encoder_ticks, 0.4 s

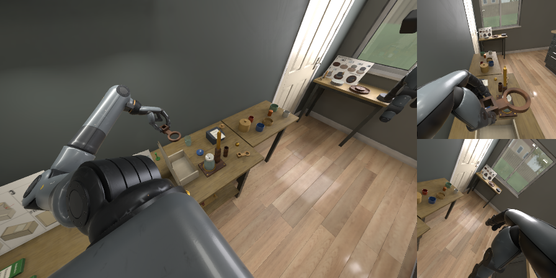R joints 103 45 -63 76 -105 89 -128, 607 4 1466, 0 0 -100, 100 0 0, 96, tips 17 -13 122, 29 106 123, 6 107 125, -18 107 121. L joints -42 44 60 106 100 -80 -11, 263 599 1195, 10 -47 -88, -98 -20 -1, 27, tips 17 -25 123, 25 -68 125, 6 -68 124, -14 -43 56. Torso joints 889. Base. Head 50 46. Camera 101 62 1645, 45 54 -72, 77 -64 0
3223,2564,1333,2913,856,3061,591,96,17,-13,122,29,106,123,6,107,125,-18,107,121,1569,2554,2725,3252,3190,1135,1924,27,17,-25,123,25,-68,125,6,-68,124,-14,-43,56,889,0,0,2048,2620,2570

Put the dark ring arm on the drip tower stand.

3222,2564,1333,2912,856,3060,590,96,17,-13,122,29,106,124,6,107,125,-18,107,121,1569,2555,2725,3252,3190,1135,1925,12,19,-43,118,24,-59,123,6,-60,121,-13,-43,56,889,112,0,2048,2618,2570
